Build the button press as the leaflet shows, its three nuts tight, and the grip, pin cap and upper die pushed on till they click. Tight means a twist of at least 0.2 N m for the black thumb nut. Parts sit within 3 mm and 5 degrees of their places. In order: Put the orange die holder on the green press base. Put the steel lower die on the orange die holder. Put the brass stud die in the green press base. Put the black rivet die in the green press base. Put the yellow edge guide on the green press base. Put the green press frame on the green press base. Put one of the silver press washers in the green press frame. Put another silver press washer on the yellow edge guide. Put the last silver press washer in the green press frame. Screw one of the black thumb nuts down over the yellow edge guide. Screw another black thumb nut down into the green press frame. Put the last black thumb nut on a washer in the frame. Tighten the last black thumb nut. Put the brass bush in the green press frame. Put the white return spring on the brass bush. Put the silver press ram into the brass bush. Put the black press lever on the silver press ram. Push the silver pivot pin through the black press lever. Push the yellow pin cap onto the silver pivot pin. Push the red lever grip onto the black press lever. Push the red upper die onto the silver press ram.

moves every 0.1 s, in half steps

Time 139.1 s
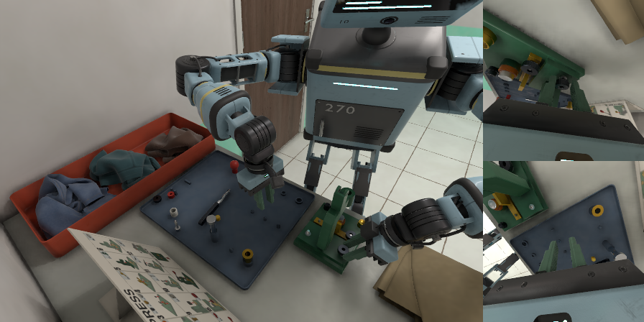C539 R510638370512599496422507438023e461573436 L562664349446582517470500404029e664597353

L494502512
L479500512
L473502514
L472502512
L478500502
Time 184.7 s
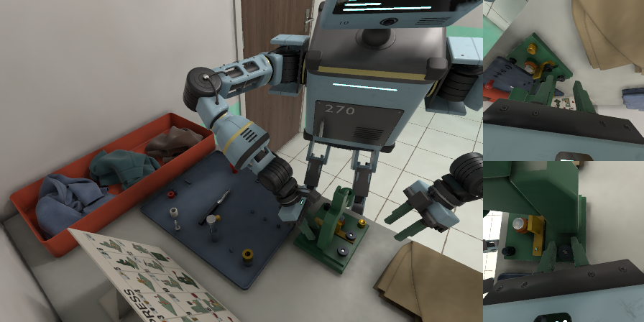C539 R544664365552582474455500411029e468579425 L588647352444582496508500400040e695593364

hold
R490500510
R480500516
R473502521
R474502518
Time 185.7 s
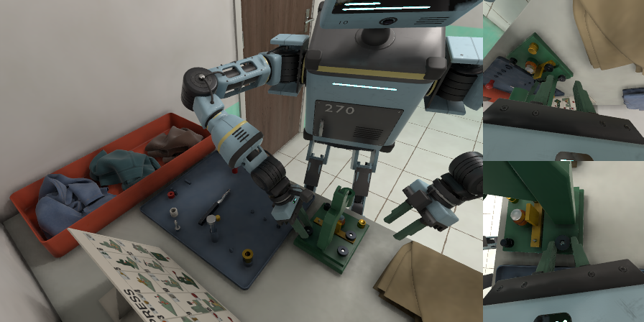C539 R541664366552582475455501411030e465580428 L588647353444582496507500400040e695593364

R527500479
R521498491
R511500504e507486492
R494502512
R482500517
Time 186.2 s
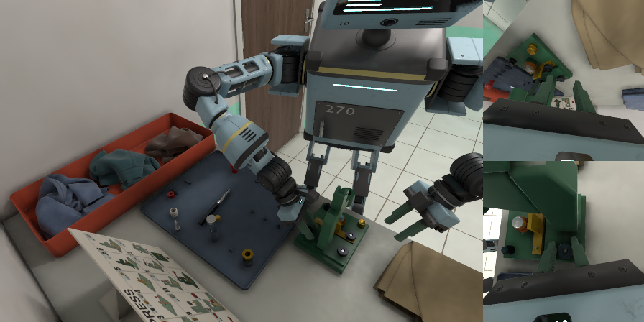C539 R543664365552581474455500411030e467579425 L588647352443582496508500400040e695594364

R473502521
R474502518
R481502508
R488500494
R504498486
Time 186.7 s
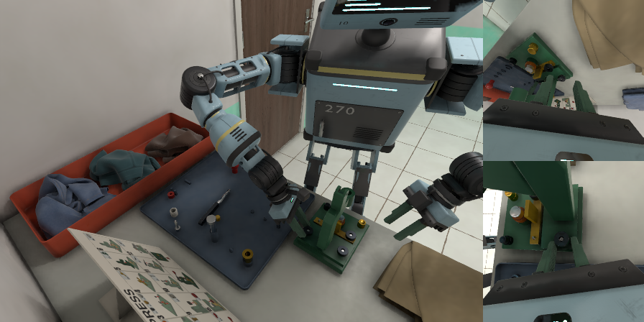C539 R538664367552582475455501411029e464580430 L588647353443582496507500400040e695593364

R518500483
R525498477
R525500480
R521500488
R511500501
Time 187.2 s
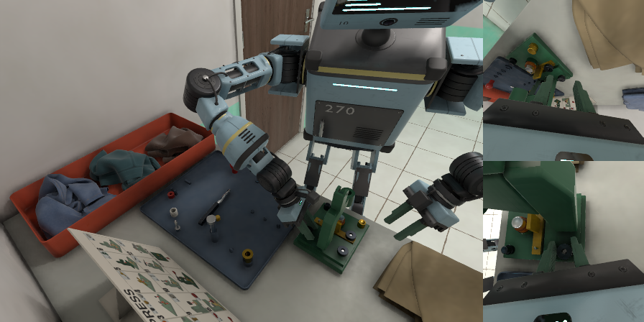C539 R544664365552582475455501411029e468580425 L588647353444582496508500400040e695593364

R497500512
R482502517
R473502521e483498524
R471502521e485498522
R478502507
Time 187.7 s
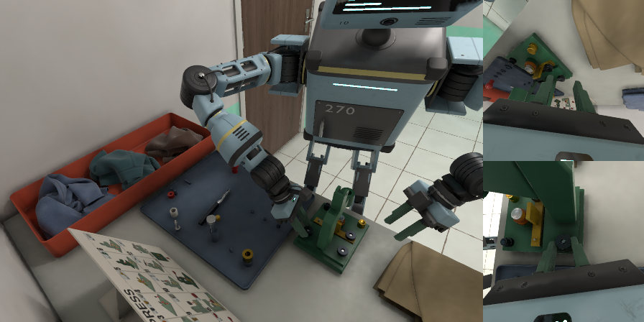C539 R539664367552581474455500411029e465579429 L588647353444582496508500400040e695593364

R488500494
R505498483
R518498481
R527498476
R527498476
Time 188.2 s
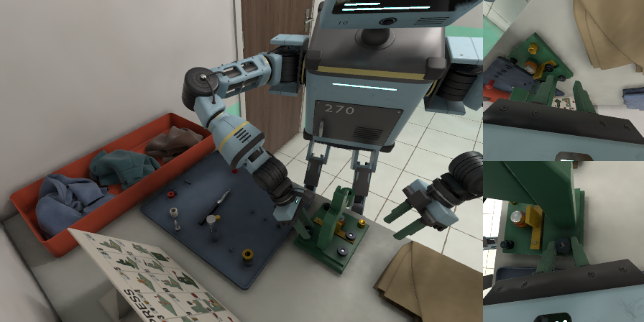C539 R542664365552582475455501411030e466580427 L588647353444582496507500400040e695593364

R524500488
R511500504
R496500514
R481500518
R473504521
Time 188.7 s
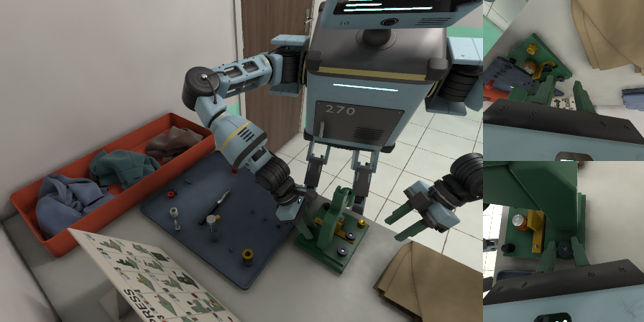C539 R542664366552581474455500411030e467579426 L588647352443582496508500400040e696593364

R471502521
R478502507
R488500494e500502500
R503498485e508498488
R518498481e515496480
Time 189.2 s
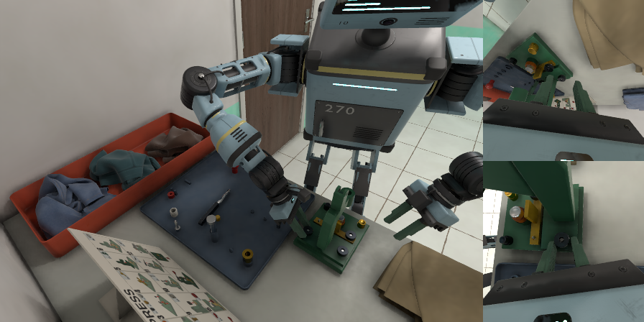C539 R539664367552582475455501411030e465580429 L588647353444582496507500400040e695593364

R526498474e518496475
R527500476e518496475
R521500491e512494486
R514500502e507490492
R497502512e495494507
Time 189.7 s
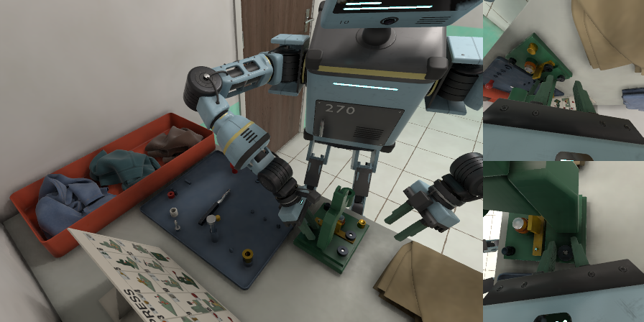C539 R544664365552581474455500411029e468578424 L588647352444582496508501400040e695593364

R481502518e485500520
R473502521e482502525
R472502520e482502525
R479502506
R487500493
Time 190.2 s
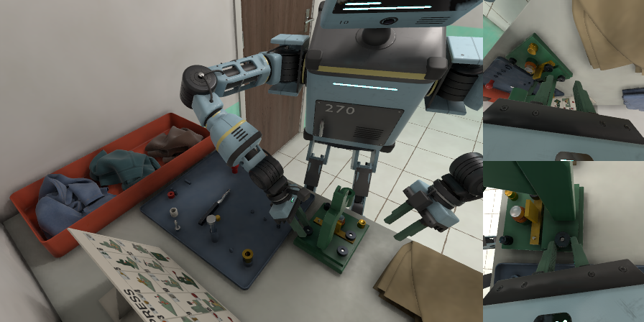C539 R538664367552581474455500411029e465579429 L588647353443582496507500400040e695593364

R503498485
R518498481
R526498474
R525498477
R521500488
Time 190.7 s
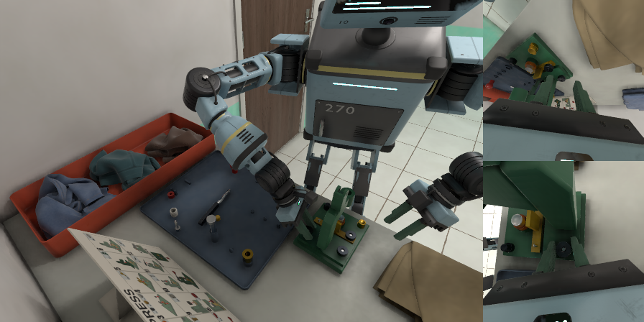C539 R543664365552582476455501410029e467579425 L588647353444582496508500400040e695593364

R514500502
R508502507
hold
hold
hold
R492496509
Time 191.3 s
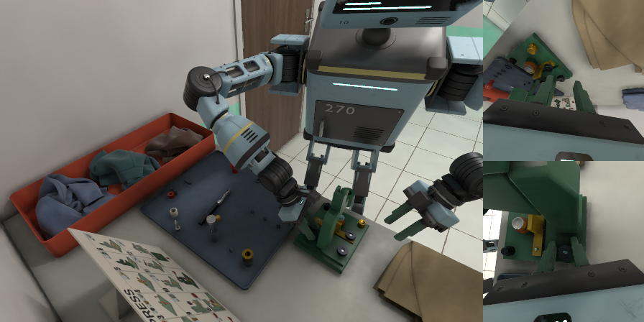C539 R545664365552582474455500411029e468578424 L588647353444582496508500400040e695593364

R478492515
R472494520
R474498518e483496524
R481500505
R489500493
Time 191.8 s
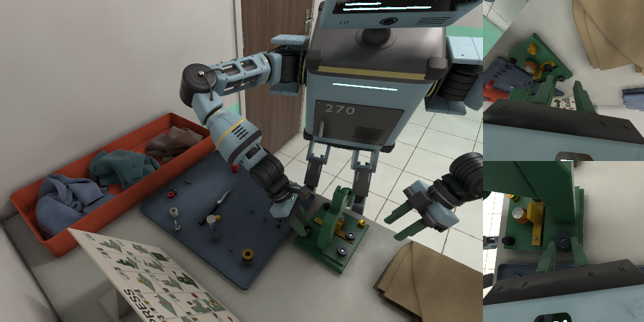C539 R539663368552582474455500411029e464578429 L588647353443582496507500400040e695593364

R504498486
R519500482
R524500478
R522502480
R520500489
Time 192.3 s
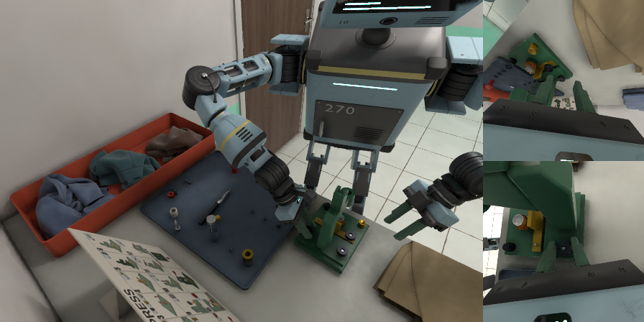C539 R543663365552582475455501411030e467579425 L588647353444582496508500400040e695593364

R510500503
R497502510
R481500515
R474502518
R471502518
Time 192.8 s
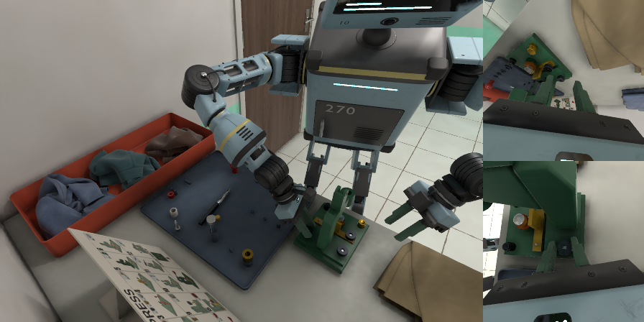C539 R541663366552581473455500411029e466578428 L588647352443582496508500400040e695593364

R478500507
R488500494
R505498483e508498488
R519500482e517494476
R524500478e518494475
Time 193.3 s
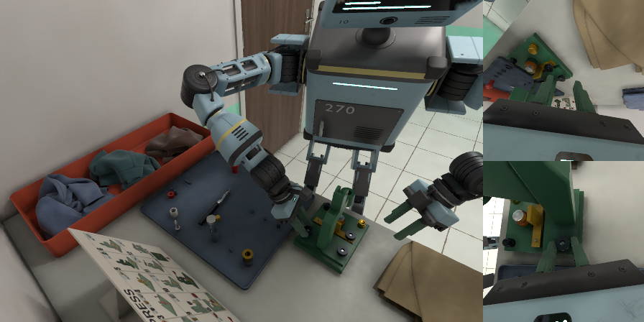C539 R541663366552581475455501411029e466579428 L588647353443582496508500400040e695593364

R522502480e520496474
R518498491e513490484
R511500501e507490492
R497500510
R481502515
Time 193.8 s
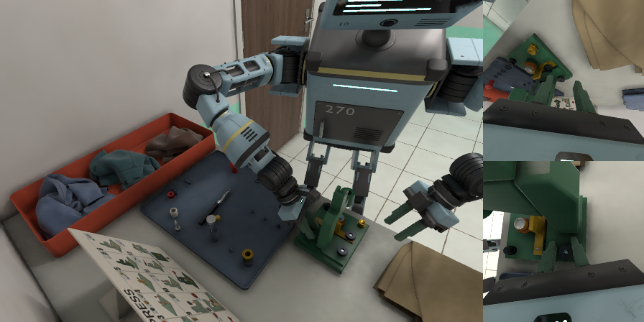C539 R544663365552582474455500411029e468577425 L588647353444582496508501400040e695594364

R472502517
R471502518
R478500507
R488500494
R505498483
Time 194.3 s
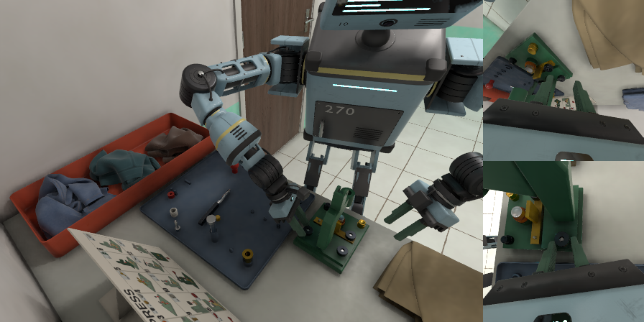C539 R538663367552582474455501411029e464578429 L588647353443582496508500400040e695594364

R518498481
R525498477
R525500477
R521500488
R511498501
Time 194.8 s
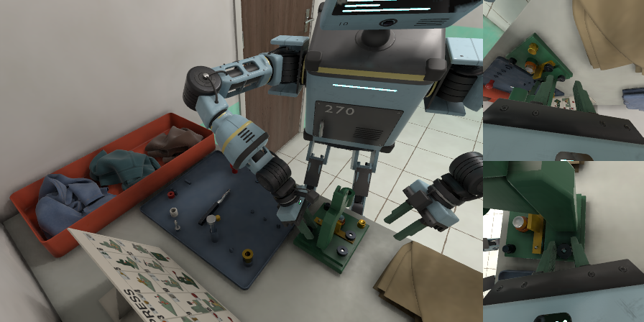C539 R544663365552582475455501411029e468578425 L588647353444582496508500400040e695594364

R497500510
R480500513e488494517
R471502518
R472502517
R479502506
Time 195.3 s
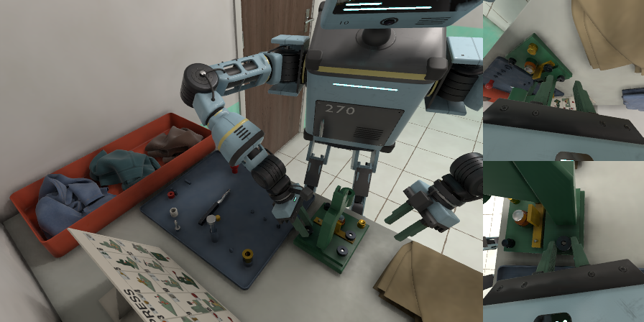C539 R540664367552581474455500411029e465578428 L588647353444582496508500400040e695593364

R489498493
R505498483
R518498481
R525496477
R525498477
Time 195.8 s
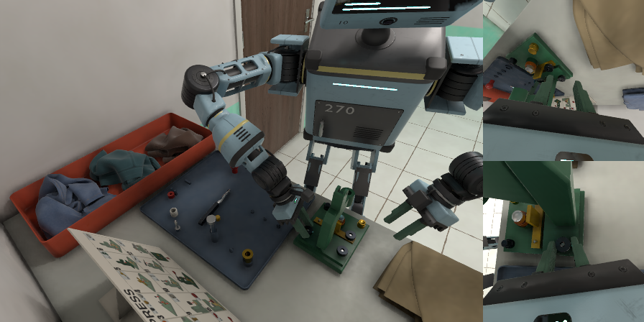C539 R541664366552582475455501411030e467578426 L588647353444582496507500400040e695593364

R523500487
R513500500
R497500510
R481500515
R472502517
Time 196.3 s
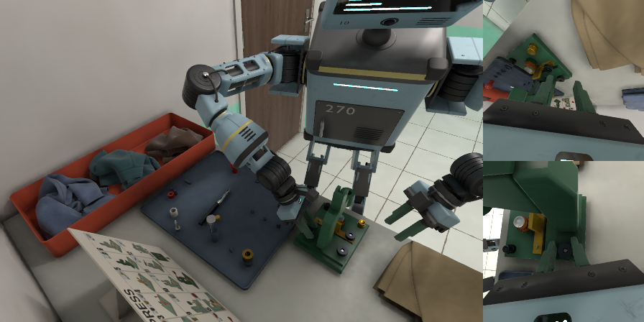C539 R543663366552581474455500411029e467577426 L588647352443582496508500400040e696593364

R471502518e483498524
R478500507
R489498493
R505498483
R518498481
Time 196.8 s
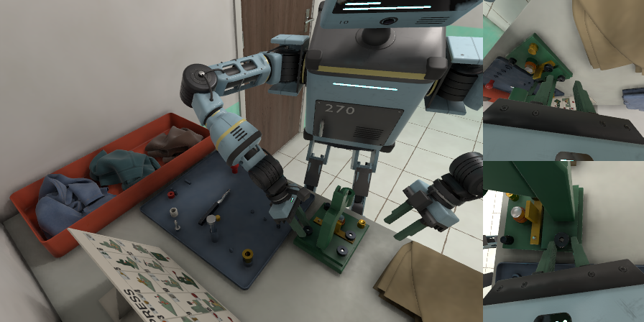C539 R539664367552582475455501411030e465578428 L588647353444582496507500400040e695593364

R525498477
R527498476
R523498487
R513498500
R496500511
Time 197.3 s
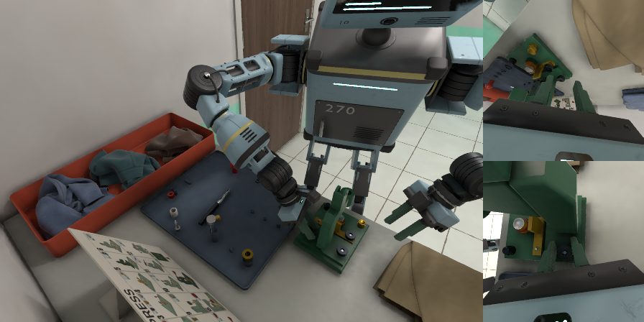C539 R544663365552582475455501411029e469577424 L588647353444582496508500400040e695593364

R481502515
R472502517
R472502517
R478500507
R489498493
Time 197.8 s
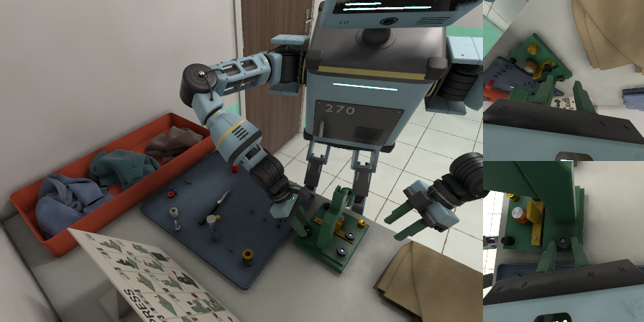C539 R539664368552582474455500411029e465578429 L588647353443582496507500400040e695593364

R505498483e508498488
R518500481e518494475
R525498477
R525498477
R521498488
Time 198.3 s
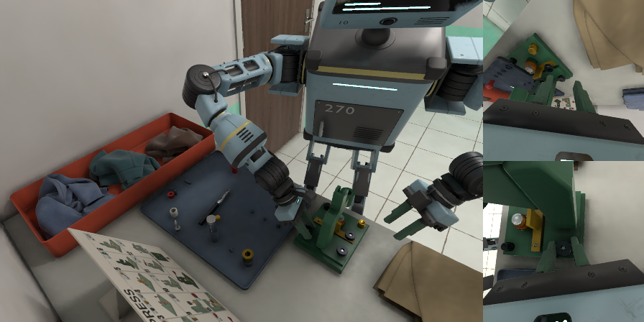C539 R543664365552582475455501411029e468577425 L588647353444582496507500400040e695593364

R514498499e502502499
R508500504e498504501
hold
hold
hold
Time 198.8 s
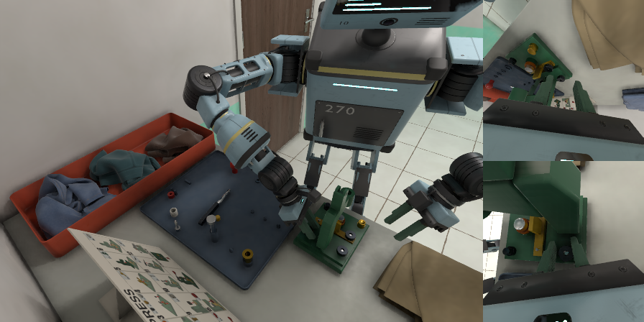C539 R545664365552582474455500411029e468578424 L588647353443582496508500400040e695593364

R489498509
R477498513
R472500517
R472500517
R481500505
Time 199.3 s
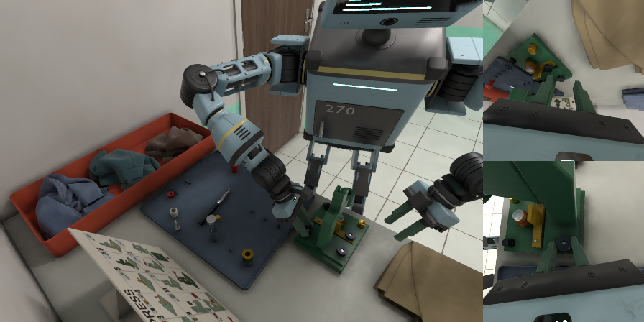C539 R540663367552582474455500411029e465578429 L588647353443582496508500400040e695593364

R489498493
R505496483
R518500481
R524502478
R524502478
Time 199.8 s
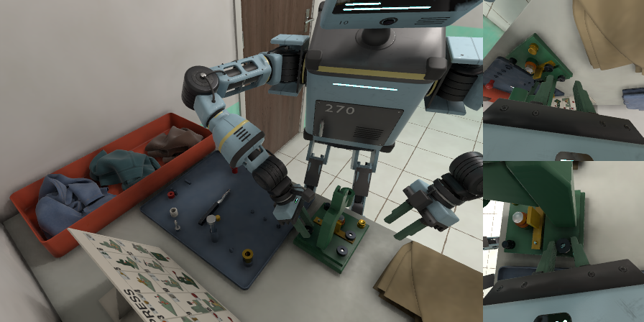C539 R542663366552582475455502411030e466579427 L588647353444582496508500400040e695593364

R518500488
R513498500
R497500510
R481500515e487494518
R472502517e483498524
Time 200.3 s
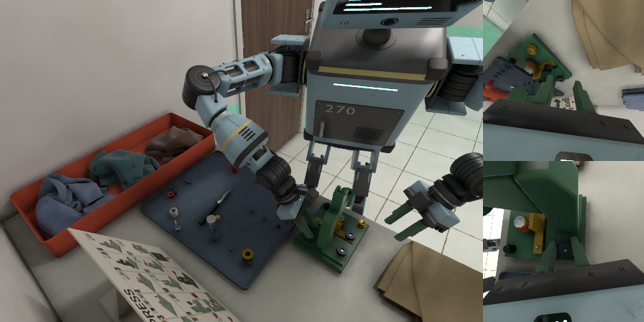C539 R543663366552581474455500411029e467578426 L588647352443582496508500400040e696593364

R472502517e483502524
R479502506e490506513
R488502492e497506502
R505498483
R519496479
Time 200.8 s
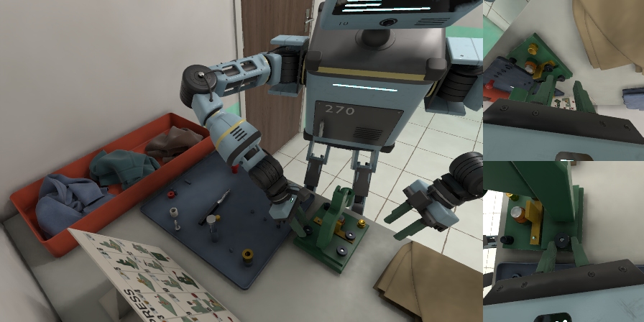C539 R539664367552582475455501411029e465579429 L588647353443582496507500400040e695594364

R527496476
R524498478
R520500487
R513500500
R497500510
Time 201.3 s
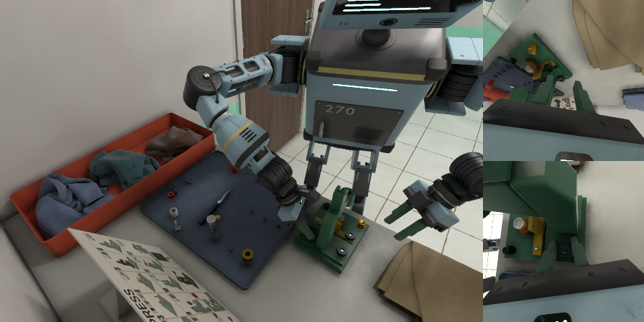C539 R544663365552582475455501411029e468578424 L588647353444582496508500400040e695594364

R480500513
R472502517
R472502517
R479500506
R490500490
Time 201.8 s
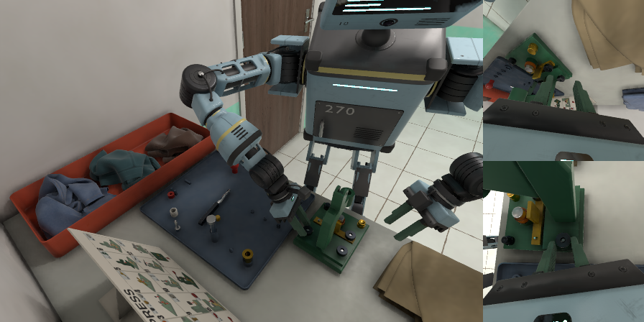C539 R539664368552582474455501411029e464579430 L588647353443582496508500400040e695594364

R506498482
R518498481
R526496474e520492474
R525500477e523490471
R523500487
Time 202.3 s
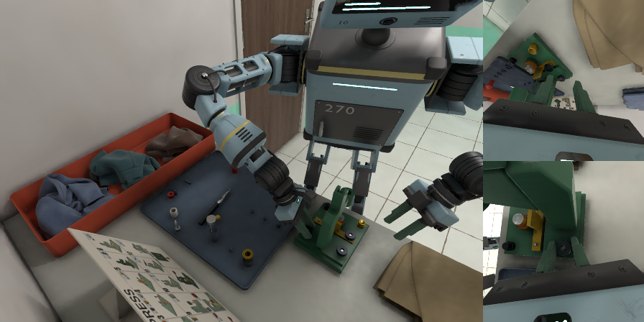C539 R543663365552582476455502410030e468578425 L588647353444582496507500400040e695593364

R513500500
R495500509
R480500513
R472502517
R472500517
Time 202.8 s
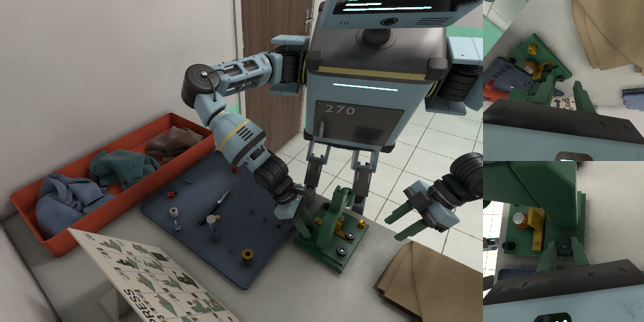C539 R541664367552581474455500411029e466578427 L588647353443582496508500400040e695593364

R481500505
R490500490
R505498483
R518498481
R527496476
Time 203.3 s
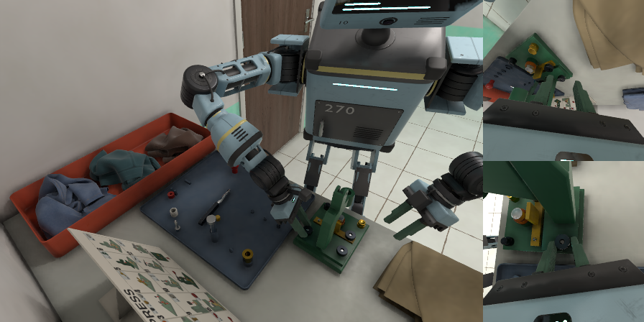C539 R540664367552582475455501411029e466579428 L588647353444582496507500400040e695593364

R527498476
R521500488
R513500500
R496500508e498490504
R480500513
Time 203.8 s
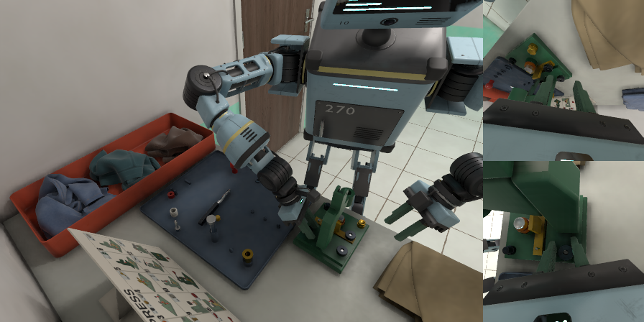C539 R544664365552582474455500411029e468577425 L588647352443582496508500400040e695593364

R472500517
R474500516
R481500505
R488498492
R505498483
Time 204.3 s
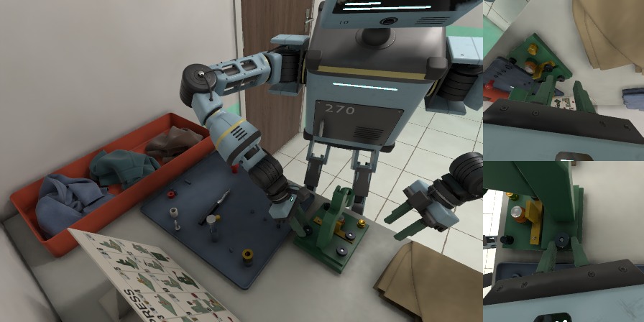C539 R538664367552582474455501411029e465578429 L588647353444582496507500400040e695593364

R518498481
R526498474
R527498476
R521498488
R514498499
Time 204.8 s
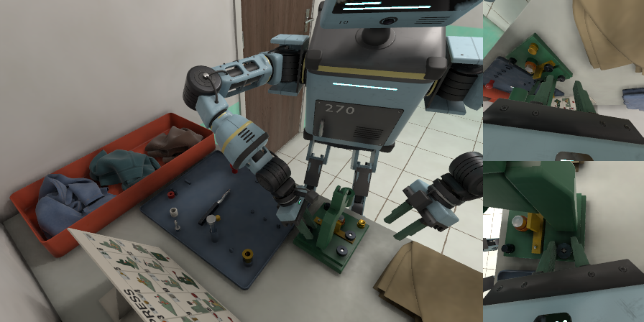C539 R544664365552582475455501411029e468578425 L588647353444582496508500400040e695593364

R496500508
R481500515e487496518
R472500517e483498524
R474502516e485502520
R480502503e488506514
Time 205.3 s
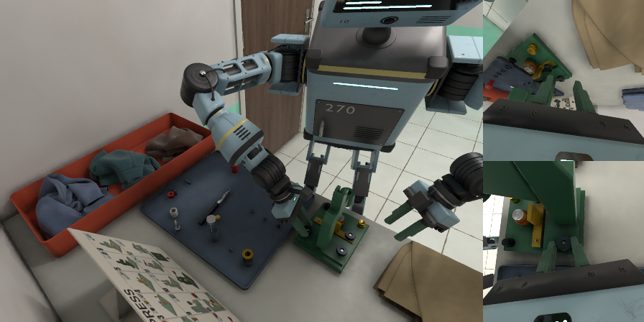C539 R540664368552582474455500411029e465577428 L588647353443582496508500400040e695593364

R490500490e498508501
R506496482e508500488
R519500479e513500482
R524498476e520496474
R527498476
